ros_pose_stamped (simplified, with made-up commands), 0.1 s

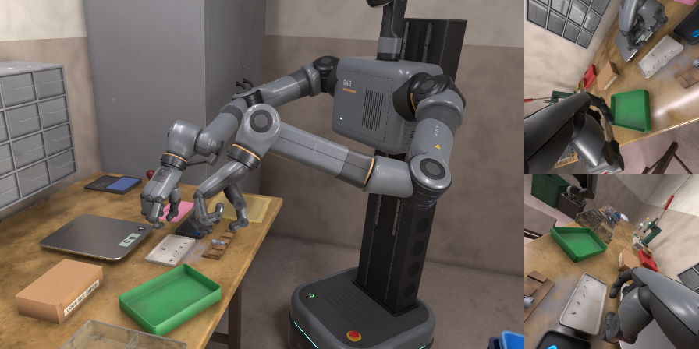R 731 9 56, 3 1 -100, 84 54 3, 11, tips 17 28 108, 26 68 109, 6 44 75, -13 40 67. L 692 255 145, 7 45 -89, -90 41 14, 18, tips 17 -22 108, 26 -69 109, 6 -44 75, -13 -40 67. Camera 971 878 531, -47 -80 -36, -87 49 4
right_pose: {position: {x: 0.7306, y: 0.0090, z: 0.0558}, orientation: {x: 0.478, y: 0.878, z: 0.011, w: 0.010}}
right_gripper: {position: 0.0115}
right_thumb: {thumb_x: 0.0173, thumb_y: 0.0276, thumb_z: 0.1077}
right_index: {index_x: 0.0258, index_y: 0.0675, index_z: 0.1090}
right_middle: {middle_x: 0.0056, middle_y: 0.0437, middle_z: 0.0751}
right_ring: {ring_x: -0.0131, ring_y: 0.0403, ring_z: 0.0669}
left_pose: {position: {x: 0.6915, y: 0.2548, z: 0.1448}, orientation: {x: -0.514, y: 0.825, z: 0.180, w: 0.152}}
left_gripper: {position: 0.0177}
left_thumb: {thumb_x: 0.0175, thumb_y: -0.0220, thumb_z: 0.1076}
left_index: {index_x: 0.0259, index_y: -0.0686, index_z: 0.1088}
left_middle: {middle_x: 0.0056, middle_y: -0.0438, middle_z: 0.0749}
left_ring: {ring_x: -0.0131, ring_y: -0.0402, ring_z: 0.0668}

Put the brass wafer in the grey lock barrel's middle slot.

right_pose: {position: {x: 0.7358, y: 0.0160, z: 0.0512}, orientation: {x: 0.468, y: 0.884, z: 0.002, w: 0.006}}
right_gripper: {position: 0.0053}
right_thumb: {thumb_x: 0.0173, thumb_y: 0.0320, thumb_z: 0.1077}
right_index: {index_x: 0.0258, index_y: 0.0626, index_z: 0.1090}
right_middle: {middle_x: 0.0056, middle_y: 0.0441, middle_z: 0.0751}
right_ring: {ring_x: -0.0131, ring_y: 0.0403, ring_z: 0.0665}
left_pose: {position: {x: 0.6916, y: 0.2549, z: 0.1447}, orientation: {x: -0.514, y: 0.825, z: 0.180, w: 0.152}}
left_gripper: {position: 0.0145}
left_thumb: {thumb_x: 0.0175, thumb_y: -0.0245, thumb_z: 0.1076}
left_index: {index_x: 0.0262, index_y: -0.0668, index_z: 0.1088}
left_middle: {middle_x: 0.0056, middle_y: -0.0438, middle_z: 0.0745}
left_ring: {ring_x: -0.0131, ring_y: -0.0405, ring_z: 0.0670}
